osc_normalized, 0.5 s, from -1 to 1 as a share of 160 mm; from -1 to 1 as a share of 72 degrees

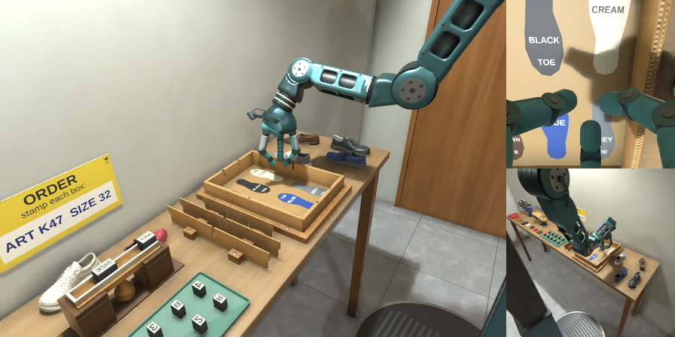R 493 153 903, 0 -1 -100, -38 -92 1, 22, tips 0 -22 152, 15 9 151, -15 9 151. Base. Camera -45 799 1356, 62 -61 -49, -73 -68 -6

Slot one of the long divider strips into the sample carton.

[-0.006, 0.002, 0.000, 0.003, 0.002, -0.006, 0.70, 0.000, -0.004, 0.021, 0.070, 0.038, 0.029, -0.070, 0.038, 0.029, 0.003, 0.000, 0.003]
